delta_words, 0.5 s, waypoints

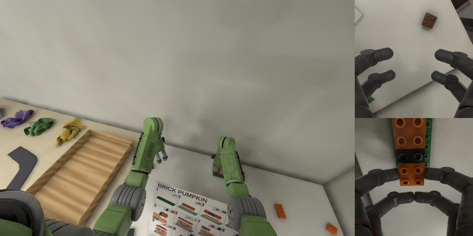R 248 832 420, 0 100 1, -29 1 -96, 26, tips 18 -23 130, 18 19 130, -18 7 127, -18 -7 127. L -112 722 443, 0 100 0, -54 0 84, 55, tips 18 35 135, 18 -36 135, -18 -35 135, -18 35 135. Base. Camera 1623, 0 69 73, 100 0 0

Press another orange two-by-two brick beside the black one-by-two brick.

R down 4 tipaway 0 open 1t500499499i500501500m500501500r500499500 L down 1 away 1 tipaway 0 open 1t500500500i500500500m500500500r500500500 B500500500
